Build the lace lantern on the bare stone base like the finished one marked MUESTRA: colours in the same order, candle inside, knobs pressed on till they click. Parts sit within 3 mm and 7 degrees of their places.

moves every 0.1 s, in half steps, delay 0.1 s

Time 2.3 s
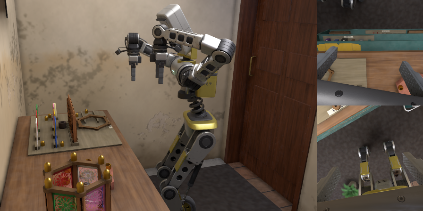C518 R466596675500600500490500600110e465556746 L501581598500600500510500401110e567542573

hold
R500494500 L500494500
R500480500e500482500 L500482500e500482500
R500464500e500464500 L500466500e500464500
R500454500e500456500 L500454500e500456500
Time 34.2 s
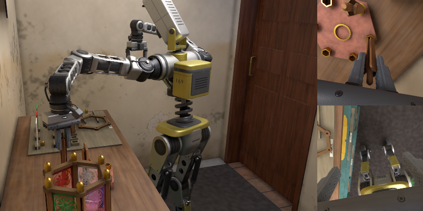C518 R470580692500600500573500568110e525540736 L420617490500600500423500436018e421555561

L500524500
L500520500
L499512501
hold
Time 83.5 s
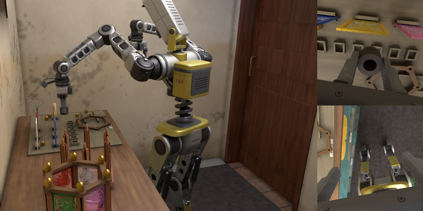C518 R470580692500600500573500568110e525540736 L387624610500600500480500598039e435532649

L543468409499506499500
L541468410499508499500e492460449
L540468409500508500500
L543468409500506500500
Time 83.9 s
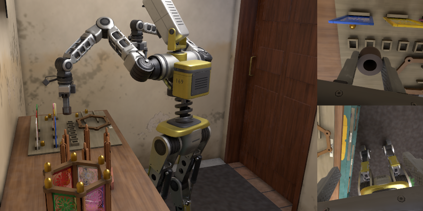C518 R470580692500600500573500568110e525540736 L397617590500600500485500599039e434523637

L543468409500506500500
L541468410500508500500
L540468409499508499500
L541468407499506499500
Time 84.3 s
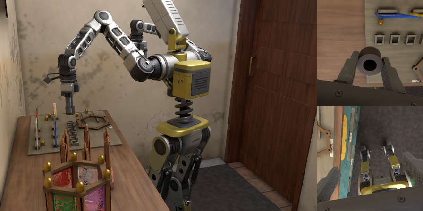C518 R470580692500600500573500568110e525540736 L407609567500600500491500600039e432517624

L540468409500506500500
L540468409499506501500
L543468409497508500500
L541466410499508499500
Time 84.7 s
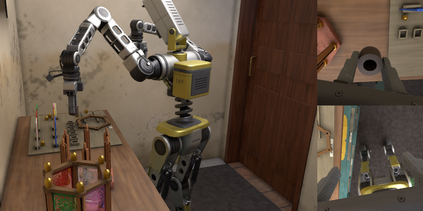C518 R470580692500600500573500568110e525540736 L417602546500600500497500600039e433513609

L540468409500506500500
L540470409500506500500
L540476412500506500500e500504434
L535494424500506500500e484522446
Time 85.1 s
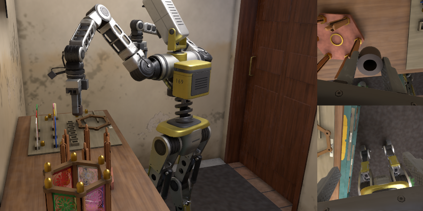C518 R470579692500600500573500569110e525540736 L425596529500600501501499600039e434512594

L528516437e474534453
L526544441497504500500e468546447
L526568441497506500500e463560439
L526582441e470566434
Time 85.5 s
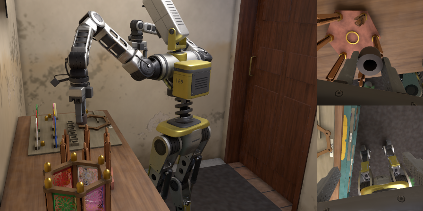C518 R470579692500600500573500568110e525540736 L432607513500600500505500600039e427522581

L525588445500504500500e480568433
L522592454e485570439
L516594462499502501500e487570449
L509596478e489564460
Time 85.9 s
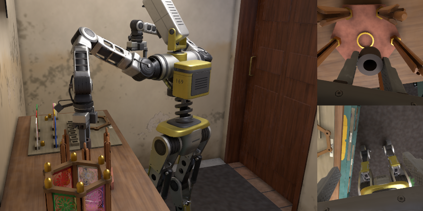C518 R470579692500600500573500568110e525540736 L436628504500600500507500600039e423538567

L504592490e496552467
L501572499
L500546503
L500520503
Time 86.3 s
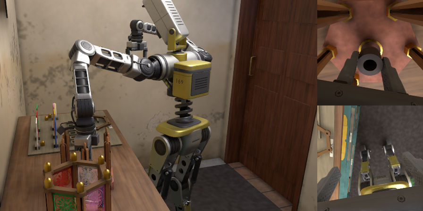C518 R470580692500600500573500568110e525540736 L436642503500600500507500600039e423547562

L500504500
hold
hold
L500508500
L499518501
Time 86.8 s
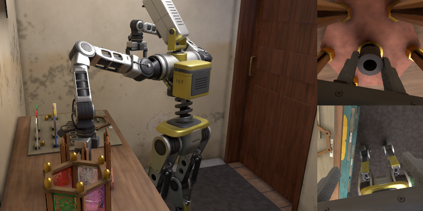C518 R470580692500600500573500568110e525540736 L436644503500600500507500600039e423547561

L499522501
L499520499
L500512500
hold
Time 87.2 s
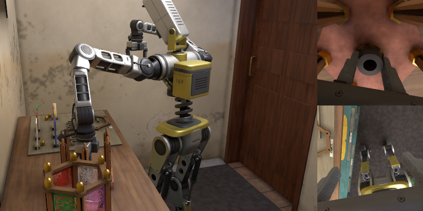C518 R470580692500600500573500568110e525540736 L436647503500600500508501600039e423549560

hold
L500504500501500499515
hold
hold
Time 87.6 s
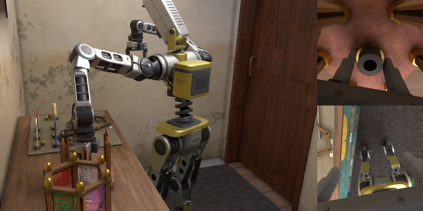C518 R470580692500600500573500569110e525540736 L436647503500600500507500600054e423550560

hold
L500496500
L500482500
L500464500
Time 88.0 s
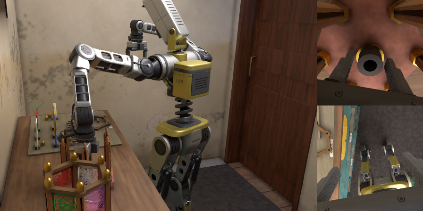C518 R470580692500600500573500568110e525540736 L436646503500600500508500600054e423549560

L499434501
L496410504500498500500
L484402512500490500500
L473402521500480500473
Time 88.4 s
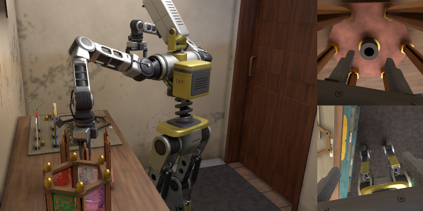C518 R470580692500600500573500568110e525540736 L434628505500600500504500600054e422540568

L461410532500472500500
L453418540500466500500
L448430544500464500500
L450442546500464500500
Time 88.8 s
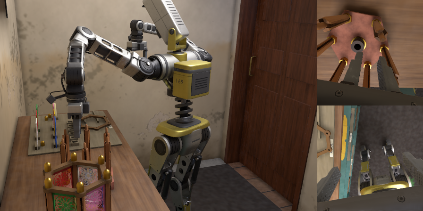C518 R470580692500600500573500568110e525540736 L425609513500600499480501598027e420532582

L453462546503462500500
L454480544503462500500
L454496544500464500500
L457504547500464500500
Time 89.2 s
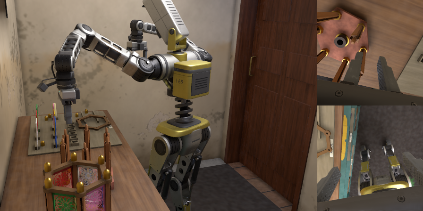C518 R470580692500600500573500568110e525540736 L413604524500600499450501587027e417532593

L460508547500462500500
L461512549500462500500
L461512549500462500500
L462512547501462501500
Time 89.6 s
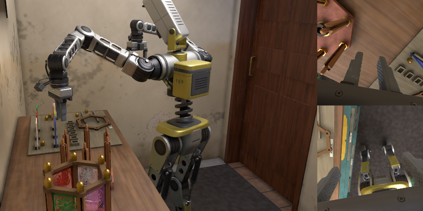C518 R470580692500600500573500568110e525540736 L405606534500600499430501571027e415535604

L465512548501464501500
L467512549500464500500
L468512550500462500500
L469512552500462500500
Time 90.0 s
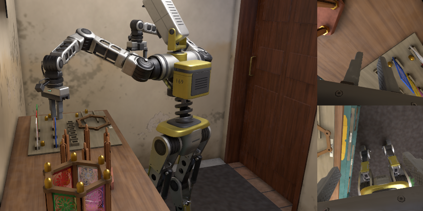C518 R470580692500600500573500568110e525540736 L398609545500600500413500549027e414538613

L471512553500462500500
L471512553500464500500
L474512553500464500500
L476512553500462500500
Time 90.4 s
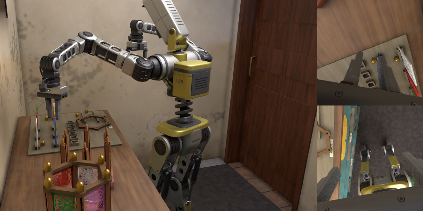C518 R470580692500600500573500568110e525540736 L391612558500600499402500519027e415543624

L478512552500462500500
L478512555501462501500
L481512555501464501500
L484512555501464499500
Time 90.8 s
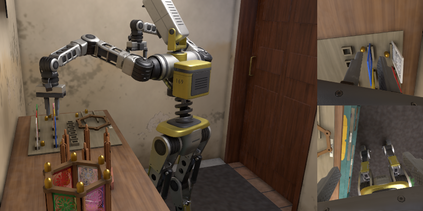C518 R470580692500600500573500568110e525540736 L386615570500600500400500490027e417546633

L484516555501464499500
L485520551500466500500
L491522537500474500500
L495522521500486500500
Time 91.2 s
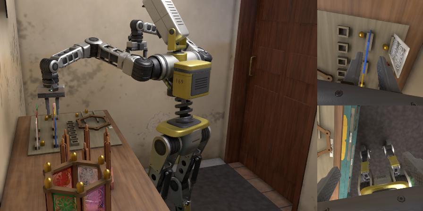C518 R470580692500600500573500568110e525540736 L383619580500600500405500469027e420551640

L497516508500494500500
hold
hold
L500498500
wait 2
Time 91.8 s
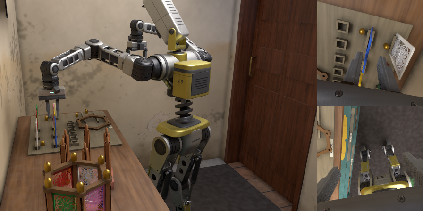C518 R470580692500600500573500568110e525540736 L383621581500600500406500467027e420552641

L501514501
L500528503
L499544501500498500500
L500552500
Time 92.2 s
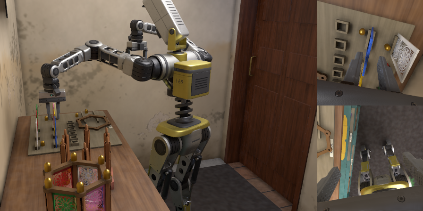C518 R470580692500600500573500568110e525540736 L383626581500600500406500467027e419554641

L501544499
L500528500
L500512500
hold
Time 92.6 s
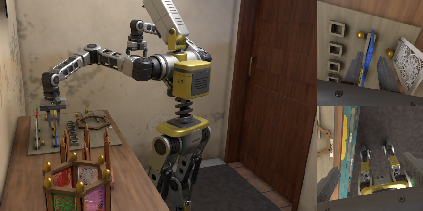C518 R470580692500600500573500568110e525540736 L383633581500600500406500466027e418558641

hold
L500500500500500500495
hold
L500500500500500500495
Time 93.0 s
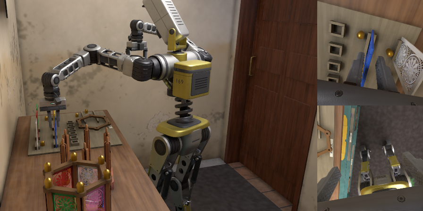C518 R470580692500600500573500568110e525540736 L383633581500600500406500466017e418558641

hold
L500500500500500500495
hold
L500500500500500500497
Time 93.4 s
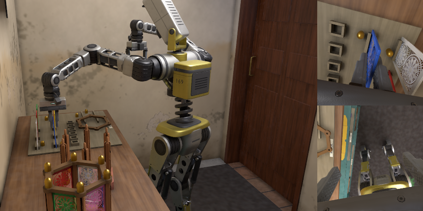C518 R470580692500600500573500568110e525540736 L383633581500600500406500466008e418558641

hold
L500500500500500500497
hold
hold
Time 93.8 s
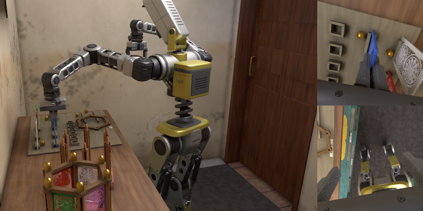C518 R470580692500600500573500568110e525540736 L383633581500600500406500466004e418558641

hold
L500484500
L503464497
L516440485500502500500
L530422468
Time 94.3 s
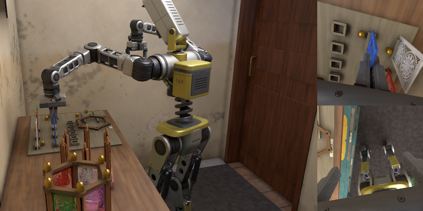C518 R470580692500600500573500568110e525540736 L385626579500600500406500467004e419554641

L546424453500504500500
L556436440
L562440435500504500500
L562440435501504499500
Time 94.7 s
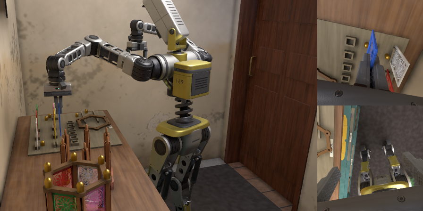C518 R470580692500600500573500568110e525540736 L398608565499600500405499470004e419545635

L562442435500504500500
L562442435500504500500
L562442435499504499500
L562442435499504499500
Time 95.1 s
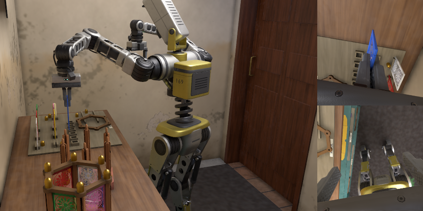C518 R470580692500600500573500568110e525540736 L412595551500600500404499473004e418536624

L561442433500504500500
L561444433500504500500
L565450432499504499500e511462431
L568458429499506499500
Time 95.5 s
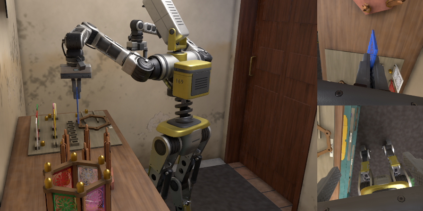C518 R470580692500600500573500569110e525540736 L426583536500600500403500476004e419528609

L569468425500506500500
L571478423500504500500
L572488422499504499500
L573494423499504499500
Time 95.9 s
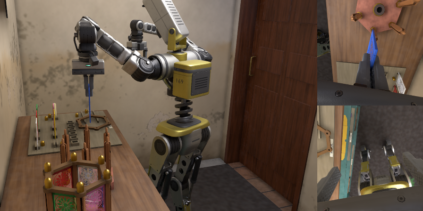C518 R470580692500600500573500568110e525540736 L440579521500600500402500479004e423523591

L569500425500504500500
L563506430500504500500
L543516453499504499500
L522522476e503514475
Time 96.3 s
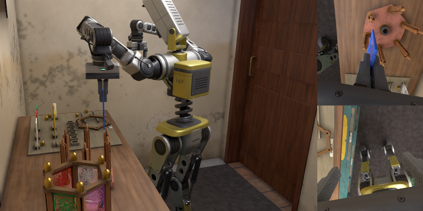C518 R470580692500600500573500568110e525540736 L454581506500600501402500482004e429523574

L507514493e496514490
Le496506499
hold
hold
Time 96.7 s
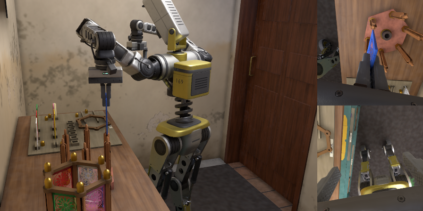C518 R470579692500600500573500568110e525540736 L455582506500600500402500483004e428525573

L497510500
L497520500500498500500
L500526500
L500530500
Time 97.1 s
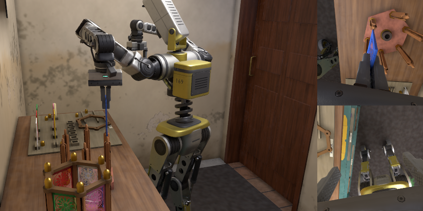C518 R470580692500600500573500569110e525540736 L455586506500600500402500482004e428526572

L500528500
L500522500
L500514500
hold
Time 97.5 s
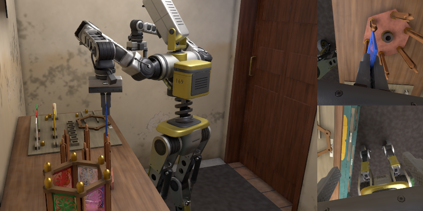C518 R470580692500600500573500568110e525540736 L455591505500600500402500482004e427528572

hold
hold
L500514500
L500532500e489520494
L500556500e480536488
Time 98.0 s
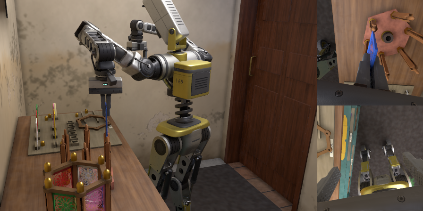C518 R470580692500600500573500568110e525540736 L455593506500600500402500482004e426529571

L500574500e486534486
L500582500e493526484
L500582500
L500572500
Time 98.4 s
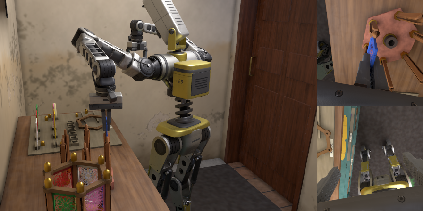C518 R470580692500600500573500568110e525540736 L455612505500600500402500482004e424536567

L499558501e495526486
L499540501e492526491
L500526500e494520494
L500512500e497512497
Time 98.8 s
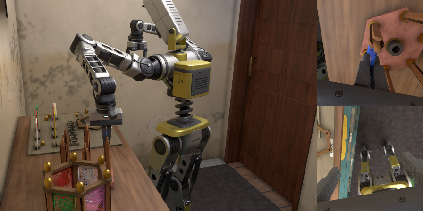C518 R470580692500600500573500568110e525540736 L454621506500600500402500482004e423541565

hold
L500500500
hold
L500500500500500500519
hold
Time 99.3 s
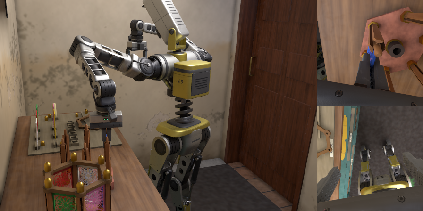C518 R470580692500600500573500568110e525540736 L454622506500600500402500482004e423542565

hold
hold
L500498500
L500484500
